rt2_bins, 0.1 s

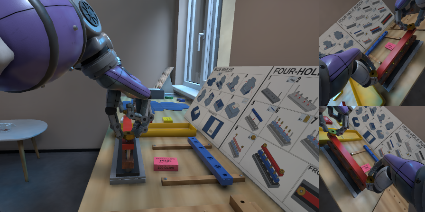R 459 -114 114, 0 0 -100, 93 37 0, 20, tips 15 29 124, 23 65 125, 6 64 124, -10 40 60. L 462 112 114, 0 0 -100, -91 41 0, 21, tips 15 -29 124, 24 -64 124, 6 -64 124, -10 -41 60. Base. Camera 448 -521 247, 18 97 -19, 98 -18 4

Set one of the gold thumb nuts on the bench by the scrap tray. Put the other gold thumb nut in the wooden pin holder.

0 128 128 129 128 128 131 241 128 128 128 128 128 128 128 128 128 128 128 128 128 128 129 128 128 132 239 128 128 128 128 128 128 128 128 128 128 127 127 128 128 128
